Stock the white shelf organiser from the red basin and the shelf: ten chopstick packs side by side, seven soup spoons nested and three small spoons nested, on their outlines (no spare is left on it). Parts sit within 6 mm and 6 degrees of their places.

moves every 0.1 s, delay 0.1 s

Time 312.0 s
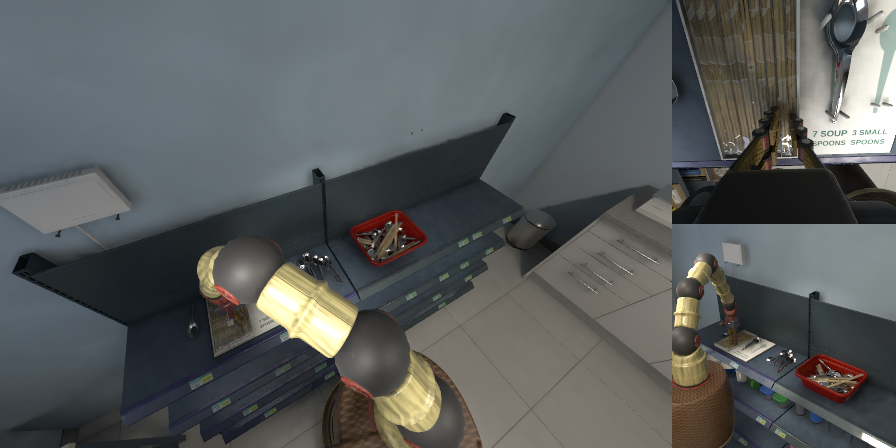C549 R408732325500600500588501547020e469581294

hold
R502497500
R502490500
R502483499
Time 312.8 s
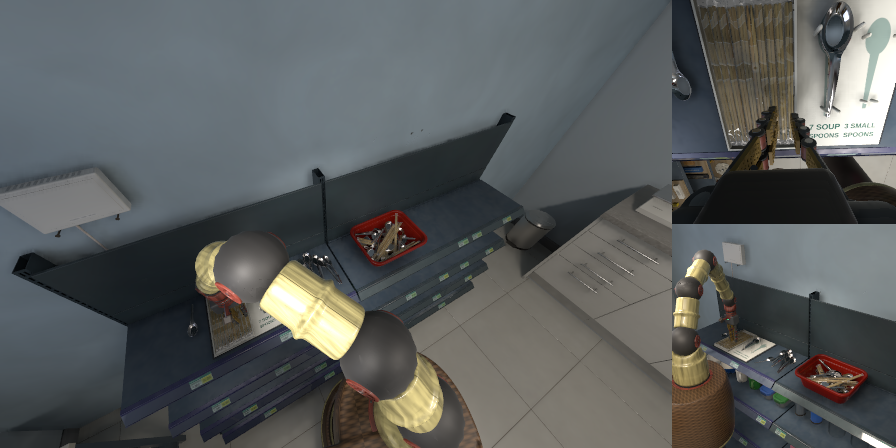C549 R408724325499600500588501547020e471577292

R501499500
hold
hold
hold
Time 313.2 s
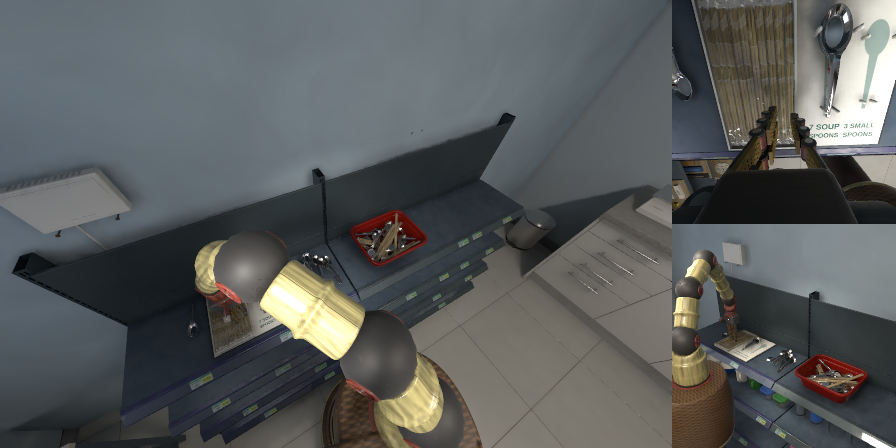C549 R408724326500600499588501547020e472577292

hold
hold
R503489500
R508480504500498500540
R520476513500491500540
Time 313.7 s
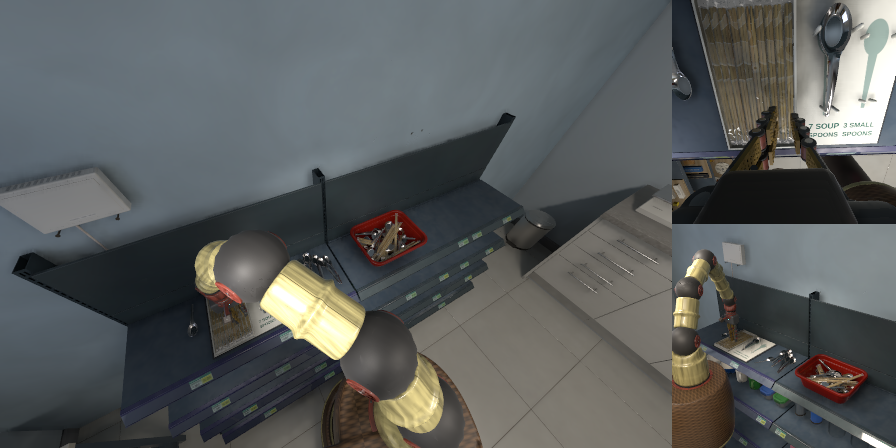C549 R409722326500600500588501548020e474574292

R534481522500483500540
R546486531500476500540
R552489537500473500540
R555491539500472499540
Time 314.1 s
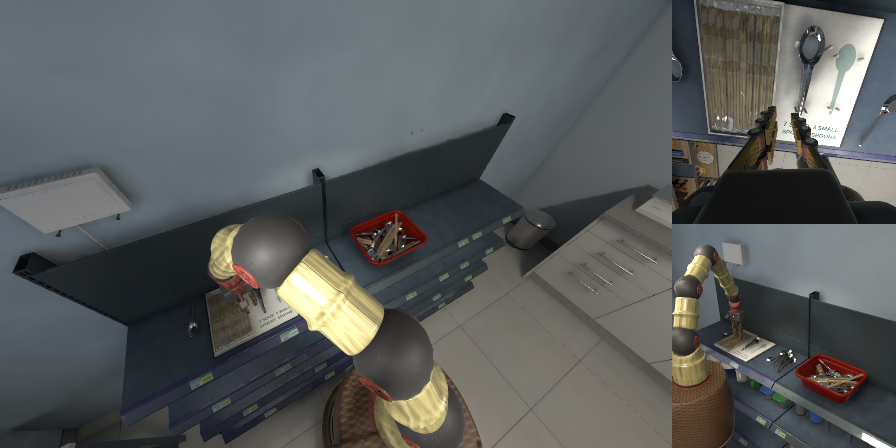C549 R423715337499600499572501569030e485567298

R556492539500472499540
R556491538500472499540
R556491538501472500540
R557491538501471500540
